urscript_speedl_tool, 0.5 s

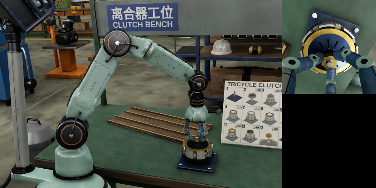R 192 655 1220, -1 100 0, -53 0 -85, 21, tips 0 -18 146, 19 6 146, -12 12 146. Base. Camera 772, -2 34 94, 100 7 0

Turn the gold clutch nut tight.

speedl(in_tool([0.000, -0.001, -0.002, 0.01, 0.00, 0.23]), a=5)
rq_move(244)
set_thumb([0.000, 0.015, -0.012])
set_index([-0.020, 0.000, -0.016])
set_middle([0.007, -0.017, -0.013])
set_base([0.000, 0.000, 0.000])
